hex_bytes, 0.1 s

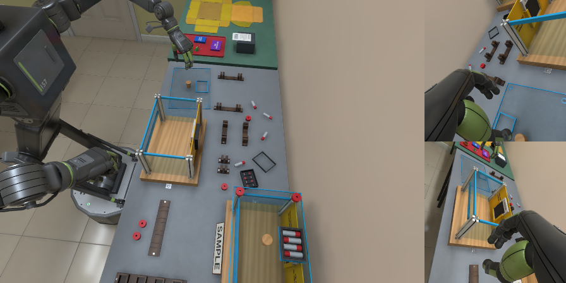R -283 580 275, 4 100 8, 50 -9 86, 25, tips 15 27 124, 24 66 125, 6 67 125, -10 40 66, -21 39 60. L -122 694 899, 1 100 -1, -73 2 68, 59, tips 15 -10 124, 24 -83 125, 6 -84 125, -10 -40 66, -22 -39 59. Base. Camera 892, 2 83 55, 100 -3 0

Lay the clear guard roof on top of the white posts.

800800800800800800BE080080080080080080080080080080080080080080080076F8598EB7F680489D622800800800800800800800800800800800800800800800800800800
